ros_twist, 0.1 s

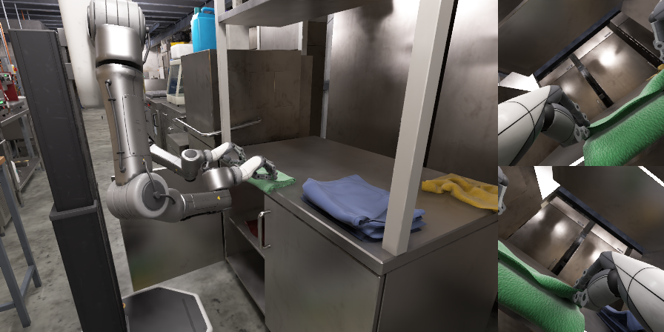R 527 -140 905, 80 4 -59, 59 3 81, 0, tips 17 41 135, 25 57 136, 10 57 138, -11 51 132. L 518 86 903, 81 0 -59, -59 0 -81, 0, tips 17 -40 135, 25 -55 136, 9 -57 137, -11 -51 132. Base. Camera 19 -988 1280, 42 85 -32, 89 -45 -2

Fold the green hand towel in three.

right_twist: {linear: {x: -0.030, y: 0.000, z: -0.009}, angular: {x: 0.00, y: -0.07, z: 0.00}}
right_gripper: {position: 0.000}
right_thumb: {thumb_x: 0.000, thumb_y: 0.000, thumb_z: 0.000}
right_index: {index_x: 0.000, index_y: 0.000, index_z: 0.000}
right_middle: {middle_x: 0.000, middle_y: 0.000, middle_z: 0.000}
right_ring: {ring_x: 0.000, ring_y: 0.000, ring_z: 0.000}
left_twist: {linear: {x: -0.009, y: -0.001, z: 0.002}, angular: {x: 0.00, y: 0.00, z: 0.00}}
left_gripper: {position: 0.000}
left_thumb: {thumb_x: 0.000, thumb_y: 0.000, thumb_z: 0.000}
left_index: {index_x: 0.000, index_y: 0.000, index_z: 0.000}
left_middle: {middle_x: 0.000, middle_y: 0.000, middle_z: 0.000}
left_ring: {ring_x: 0.000, ring_y: 0.000, ring_z: 0.000}
cmd_vel: {linear: {x: 0.000, y: 0.000}, angular: {z: 0.00}}
